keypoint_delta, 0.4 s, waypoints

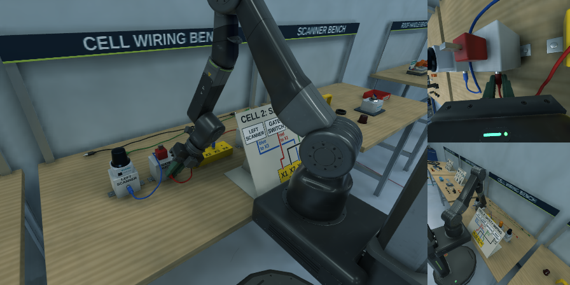R -143 511 650, -62 78 -8, 67 58 47, 13. Base. Camera 553, 1 51 86, 100 -2 0

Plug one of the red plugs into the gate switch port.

R499500501491493495510509508 B500500500
